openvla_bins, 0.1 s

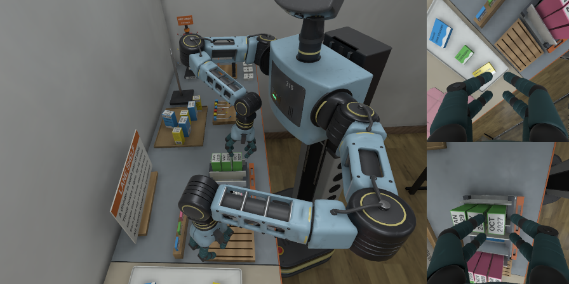R 100 35 970, -6 71 70, 100 8 0, 40, tips 19 -28 130, 19 28 131, -19 28 131, -19 -29 131. L -1 264 649, 12 70 70, 74 -53 41, 17, tips 19 16 131, 19 -16 131, -19 -17 131, -19 16 131. Base. Camera 1656, -12 -71 -70

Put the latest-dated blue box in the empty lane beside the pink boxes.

116 120 138 128 131 127 93 128 128 128 128 128 128 128 129 128 128 128 128 128 128 128 128 128 128 39 128 128 128 128 128 128 128 128 128 128 128 128 128 128 128
